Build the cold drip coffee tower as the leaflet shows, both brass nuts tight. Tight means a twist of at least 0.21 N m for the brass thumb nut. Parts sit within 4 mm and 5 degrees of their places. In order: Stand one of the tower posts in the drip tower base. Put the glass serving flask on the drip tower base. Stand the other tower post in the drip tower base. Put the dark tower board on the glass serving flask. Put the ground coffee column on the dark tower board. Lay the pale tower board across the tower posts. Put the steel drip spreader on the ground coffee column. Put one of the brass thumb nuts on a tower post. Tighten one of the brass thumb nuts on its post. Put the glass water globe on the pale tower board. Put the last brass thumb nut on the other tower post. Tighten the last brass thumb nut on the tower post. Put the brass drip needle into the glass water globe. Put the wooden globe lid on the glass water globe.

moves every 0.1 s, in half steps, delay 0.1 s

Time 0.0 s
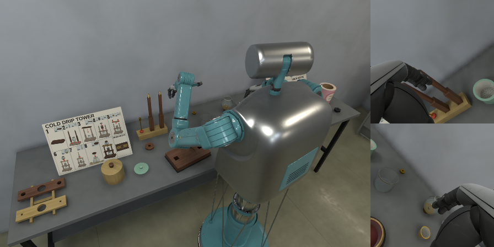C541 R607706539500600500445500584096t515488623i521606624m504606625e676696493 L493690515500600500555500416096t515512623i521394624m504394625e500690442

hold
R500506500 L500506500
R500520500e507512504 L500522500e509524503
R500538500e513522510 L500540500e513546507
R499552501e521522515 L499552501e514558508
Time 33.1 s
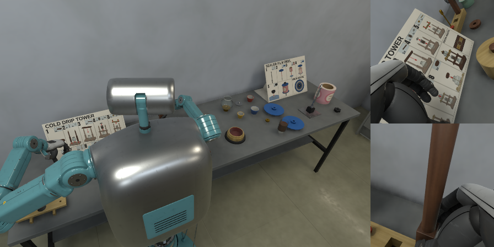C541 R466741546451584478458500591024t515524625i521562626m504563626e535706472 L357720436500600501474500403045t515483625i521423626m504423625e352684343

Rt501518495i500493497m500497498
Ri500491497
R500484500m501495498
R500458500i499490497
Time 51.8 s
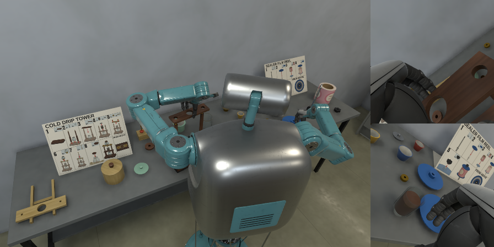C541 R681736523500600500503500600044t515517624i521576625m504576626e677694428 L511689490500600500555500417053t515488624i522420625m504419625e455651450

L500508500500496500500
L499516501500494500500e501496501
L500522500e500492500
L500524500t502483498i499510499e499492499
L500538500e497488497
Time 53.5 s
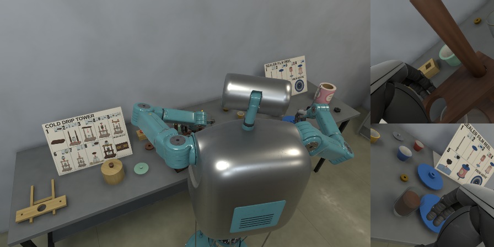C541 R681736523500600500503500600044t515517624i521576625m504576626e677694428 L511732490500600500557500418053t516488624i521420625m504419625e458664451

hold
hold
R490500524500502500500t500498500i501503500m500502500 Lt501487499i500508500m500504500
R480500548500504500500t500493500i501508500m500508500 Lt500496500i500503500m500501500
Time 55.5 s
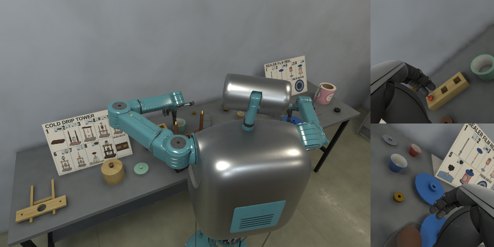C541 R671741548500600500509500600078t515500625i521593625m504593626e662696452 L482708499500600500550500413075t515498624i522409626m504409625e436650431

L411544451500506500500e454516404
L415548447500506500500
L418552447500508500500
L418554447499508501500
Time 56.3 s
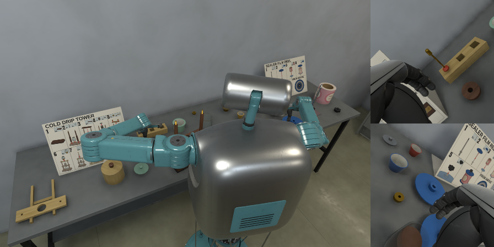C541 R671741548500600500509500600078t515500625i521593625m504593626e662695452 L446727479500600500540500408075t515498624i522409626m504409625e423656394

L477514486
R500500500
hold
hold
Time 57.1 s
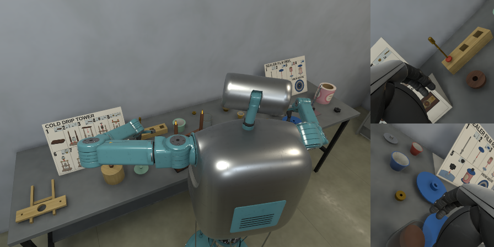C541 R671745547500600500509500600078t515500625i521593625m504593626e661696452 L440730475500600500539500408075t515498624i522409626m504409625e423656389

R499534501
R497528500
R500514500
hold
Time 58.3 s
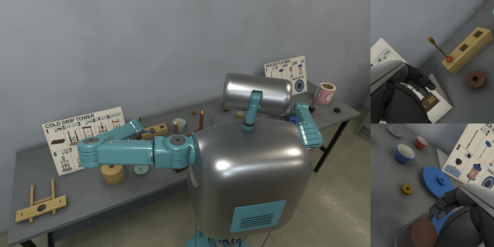C541 R670753547500600500509500600074t515502625i521590625m504591626e659697453 L440730475500600500539500408075t515498624i522409626m504409625e423656389

Rt500504500i500495500m500495500
Rt500504500i500495500m500495500
Rt500504500i500495500m500495500
Rt500504500i500495500m500495500
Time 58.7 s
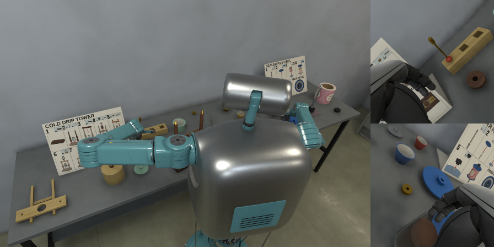C541 R670753547500600500509500600063t515507625i521584625m504584626e659697453 L440730475500600500539500408075t515498624i522409626m504409625e423656389

Rt500504500i500495500m500495500
Rt500504500i500495500m500494500
Rt500499500i499500500m500498500
Rt500505500i500498500m500499499
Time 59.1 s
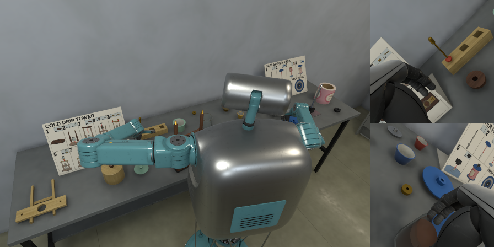C541 R670752547500600500509500600054t515510625i521579625m504579626e659697453 L440730475500600500539500408075t515498624i522409626m504409625e423656389

Rt500511499i500495499m500498498
Rt501515499i500492499m500496499
R500496500t501513499i500492499m500495499
R499474499t501513499i500490499m500493499
R499450496500498500500
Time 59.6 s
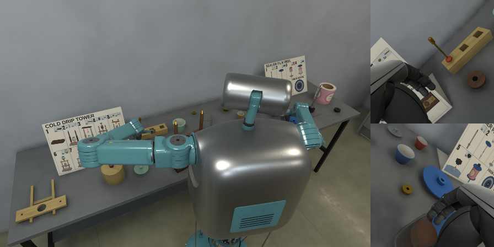C541 R670752547500600499509501600052t515512625i521579625m504579625e659697453 L440730475500600500539500408075t515498624i522409626m504409625e423656389

R496434482500490500500
R488426466500482500500
R481424451500472500500
R477424441500466500500
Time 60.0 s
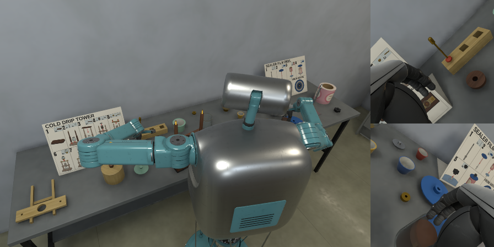C541 R669738543500600500500500600052t516512625i522578625m504578625e665696448 L440730475500600500539500408075t515498624i522409626m504409625e423656389

R474424435499464501500
R474424432499464501500
R476426437499464501500
R477432441499466501500
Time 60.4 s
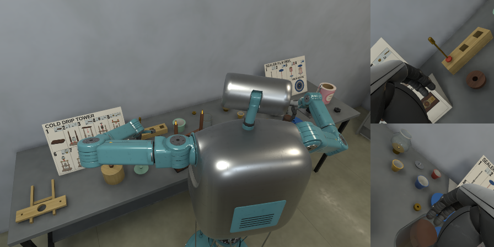C541 R663723529501600500475500597052t516512625i522578625m504578625e675691438 L440730475500600500539500408075t515498624i522409626m504409625e423656389

R481444453499474501500
R487460468499482501500
R494480483499490501500
Rt500514498m501495499
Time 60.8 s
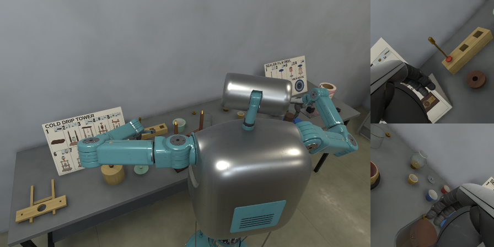C541 R660712520500600500458500591052t516512625i522578625m504578625e681686432 L440730475500600500539500408075t515498624i522409626m504409625e423656389

hold
R500498500
hold
B500503502
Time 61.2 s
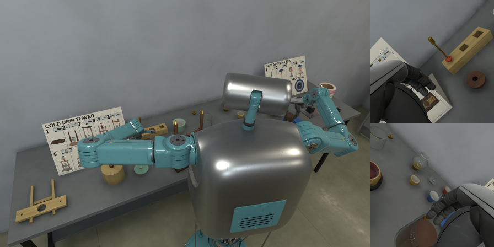C541 R660712520500600499458500591052t515511624i522578625m505578625e681686432 L440730475500600500539500408075t515498624i522409626m504409625e423656389

B498512507
B496524513
B494536520
B493546526
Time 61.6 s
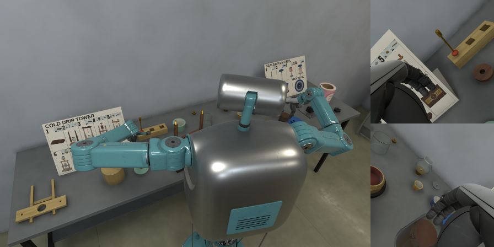C541 R650713521500600499456500590052t515511624i522578625m505578625e675686433 L431730469500600500542500409075t515498624i522409626m504409625e418656384

B491553531
B490559534
B489562536
B489562536
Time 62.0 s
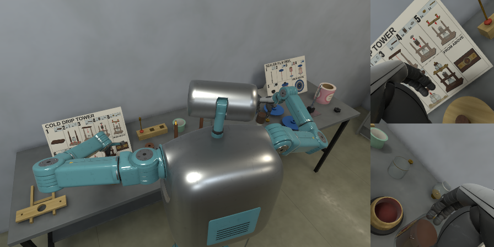C541 R613713520500600499447501585052t515511624i522578625m505578625e649686435 L401730448500600500550500414075t515498624i522409626m504409625e397656363

B489559535
R503500500 B490555532
B492548528
B494539523
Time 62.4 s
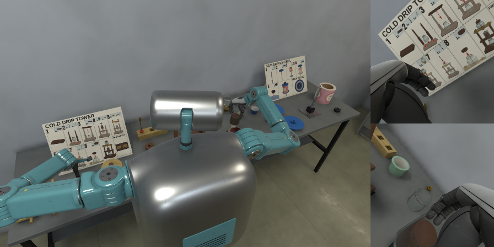C541 R571712515500600499438501578052t515511624i522578625m505578625e612686434 L368731419501600500560500420075t515498624i522409626m504409625e371656331

B495528516
B497516509
hold
hold
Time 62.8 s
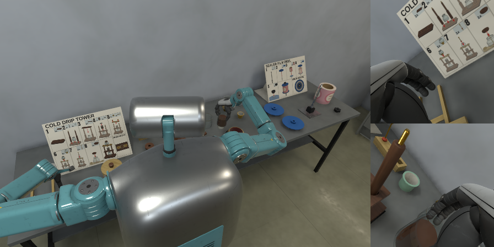C541 R558712512500600500435500576052t515511624i522578625m505578625e602686433 L359731409501600501562500422075t515498624i522409626m504409625e366656322

hold
hold
hold
hold
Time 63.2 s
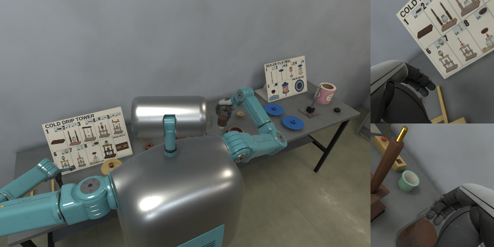C541 R559712512500600499435500576052t515511624i522578625m505578625e603686433 L359730410500600500562500422075t515498624i522409626m504409625e366656323

hold
hold
hold
R491478480
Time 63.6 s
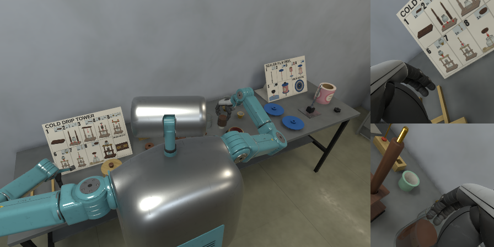C541 R559712512500600499435500576052t515511624i522578625m505578625e603686433 L359730410500600500562500422075t515498624i522409626m504409625e366656322

R481456462
R473438445
R469430435499500499500t502514499i498491499
R464426431
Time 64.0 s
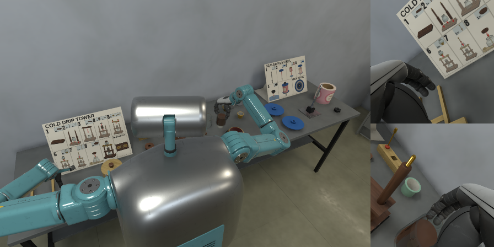C541 R554701502500600500436500576052t515511624i522578625m505578625e606683431 L359730410500600500562500422075t515498624i522409626m504409625e366656322

R461428431
R452434435497500500500
R439442440
R422466454
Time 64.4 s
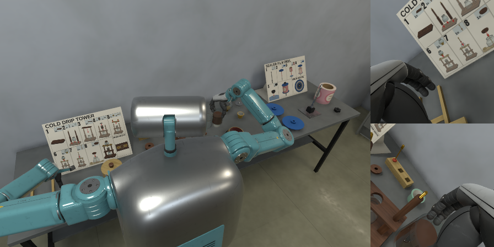C541 R544688489501600499436502577052t517511624i521578625m504578625e608676433 L359730410500600500562500422075t515498624i522409626m504409625e366656322

R412492469497500500500e478470545
R411518491t499514499i500491499e449514557
R408538510e427548560
R408552519500500500500
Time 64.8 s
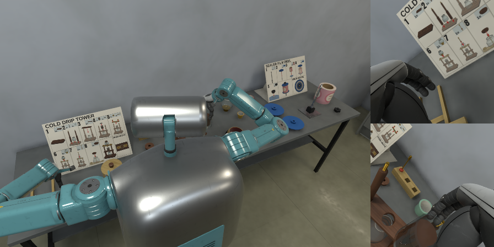C541 R526690486502600498436503577052t516511625i521578625m504578625e599677443 L359731410500600500562500422075t515498624i522409626m504409625e366657322

R412554520
R429556517500500500500
R449558514500500500500
R473554507
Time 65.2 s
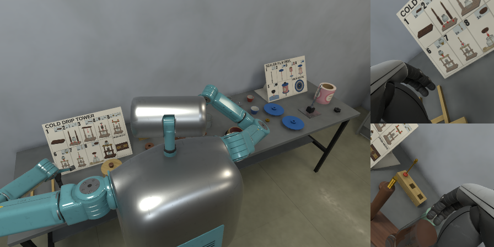C541 R511702489503600497436504577052t515511625i521578625m504578625e586686449 L359730410500600500562500422075t515498624i522409626m504409625e366657322

R492546503
R500528500
hold
hold
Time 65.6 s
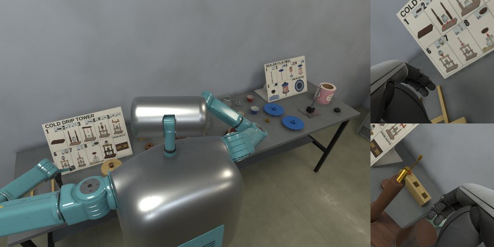C541 R510709490502600497436504577052t515511625i521578625m504578625e586689448 L359730410500600500562500422075t515498624i522409626m504409625e366657322

hold
R500512500
R501524501
R501528501
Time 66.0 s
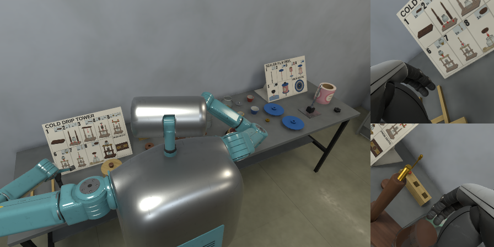C541 R510711490502600497436504577052t515511625i521578625m504578625e586690447 L359730410500600500562500422075t515498624i522409626m504409625e366657322

R501526501
R500528500
R500528500
R500518500
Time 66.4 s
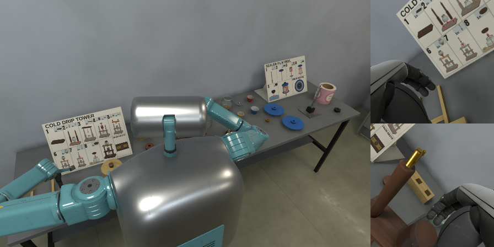C541 R510717490502600497436504577052t515511625i521578625m504578625e587691445 L359730410500600500562500422075t515498624i522409626m504409625e366657322

hold
hold
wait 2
Le503508497
hold
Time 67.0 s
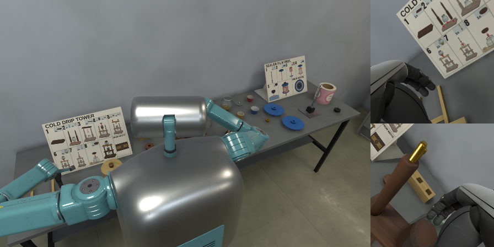C541 R510718490502600497436503577052t515511625i521578625m504578625e587692445 L359730410500600500562500422075t515498624i522409626m504409625e366657322

Le504510496
Le504512493
hold
Rm500496500 Le503512497
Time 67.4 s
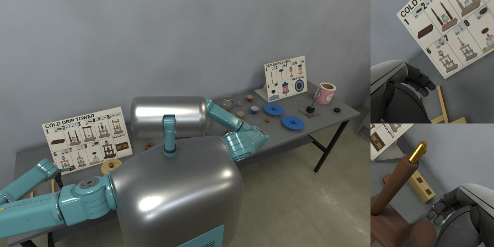C541 R510718490502600497436503577052t515511625i521578625m504578625e587692445 L359730410500600500562500422075t515498624i522409626m504409625e366659321

hold
Le503512494
hold
Le504518493
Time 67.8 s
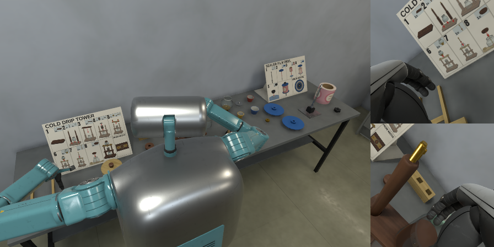C541 R510718490502600497436503577052t515511625i521578625m504578626e587692445 L359730410500600500562500422075t515498624i522409626m504409625e367661321

hold
Le504518496
Le506522494
Le507526493
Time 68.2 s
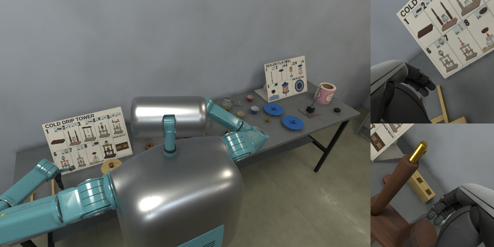C541 R510718490502600497436503577052t515511625i521578625m504578626e587692445 L359730410500600500562500422075t515498624i522409626m504409625e368665319

Le508530491
Le510536493
Le514544491
Le518552493
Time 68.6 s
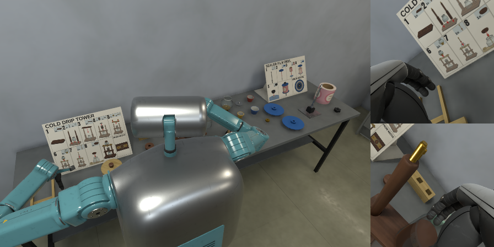C541 R510718490502600497436503577052t515511625i521578625m504578626e587692445 L359730410500600500562500422075t515498624i522409626m504409625e370673318

Le524562496
Le530572498
Le531570503
hold
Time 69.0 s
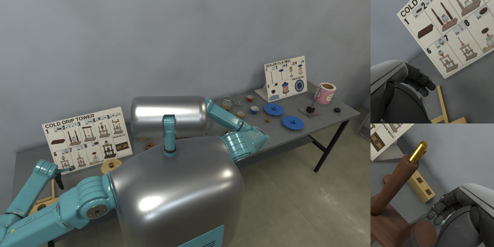C541 R510718490502600497436503577052t515511625i521578625m504578626e587692445 L359730410501600500562500422075t515498624i522409626m504409625e375686317

hold
hold
hold
R500502500t500508499i500495499m500497499 L480516492500504500500t500502500i499498500m500498500
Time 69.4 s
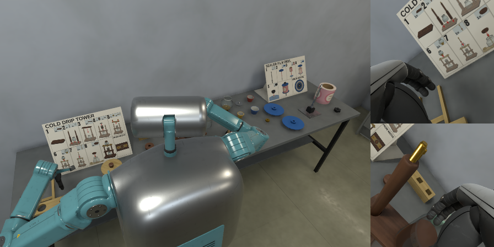C541 R510718490502600497436503577052t515511625i521578625m504578626e587692445 L359730410500600500562500422075t515498624i522409626m504409625e376688318

Rt500501500i500499500m500499500 L457532480500510500500
Rt500499500i500501500m500501500 L439544471500514500500i500499500
Rt500499500i500502500m500502500 L431552468500518500500
Rt500498500i500502500m500503500 L425556465500518500500
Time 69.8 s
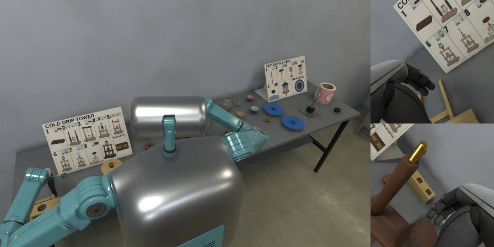C541 R510718490502600497436503577055t515509624i521579625m504580626e587692445 L348739405501600500554500416078t515500624i521407626m504407625e376684313

R500496500t500498500i500503500m500503500 L425556465501518501500
R500472500t500493500i500509500m500509500 L431558468501516501500
R503446497t500492500i500511500m500510500 L440558472500514503500
R517438483t500495500 L462554482499510501500
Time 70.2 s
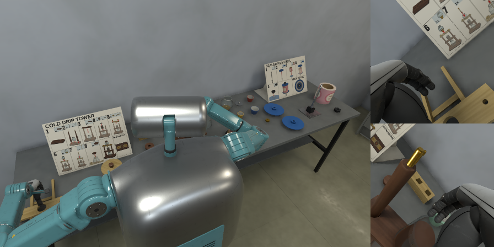C541 R510712490502600498436503577070t515503625i521588626m504588626e587690446 L334751398500600500544500410078t515500624i521407626m504407625e375684314

R535446464 L480542492
R560470444499500501500 L494524497
R575494436500500503500
R565508454e592422439
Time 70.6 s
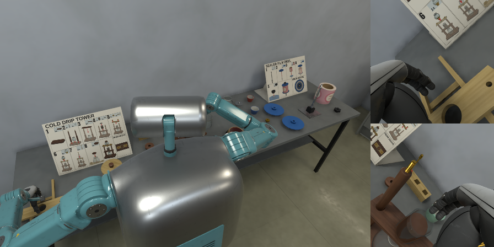C541 R521706480501600498436502577075t515502624i521591625m504591626e601681439 L331757397500600500542500409078t515500624i521407626m504407625e376687317

R548512483e566420456
R540514500t500501500e546432464
R537516503500500500500e531462466
R535516501e520510463
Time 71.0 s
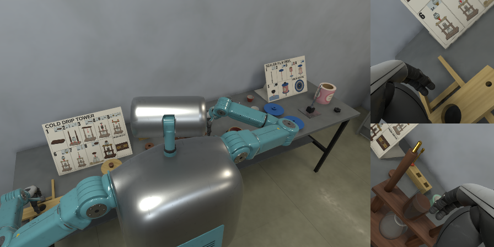C541 R530708478501600498436502577074t515502624i521591625m504591626e612667431 L331757397500600500542500409078t515500624i521407626m504407625e376687317

R550524515
R572540535501500501500
R584550552
R584552557
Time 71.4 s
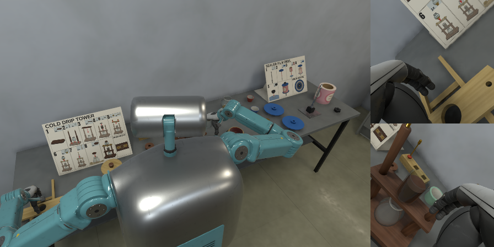C541 R543716484499600499436501577074t515502624i521591625m504591626e613680420 L331757397500600500542500409078t515500624i521407626m504407625e376687317

R567542555501500499500
R548532542
R528520525
hold
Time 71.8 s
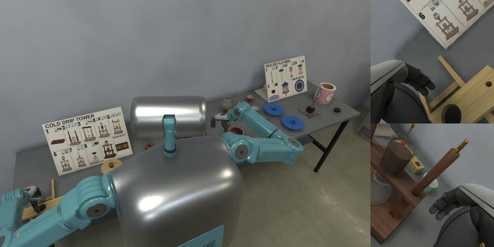C541 R554723493500600499436501576074t515502624i521591625m504591626e613681418 L331757397500600500542500409078t515500624i521407626m504407625e376687317

hold
hold
hold
L500518500
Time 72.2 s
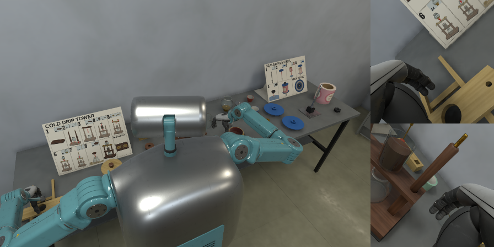C541 R554723493500600499436500577074t515502624i521591625m504591626e613681418 L331757397500600500542500409078t515500624i521407626m504407625e376687317

L500534500
L501542499500502500500
L500540500
L500536500
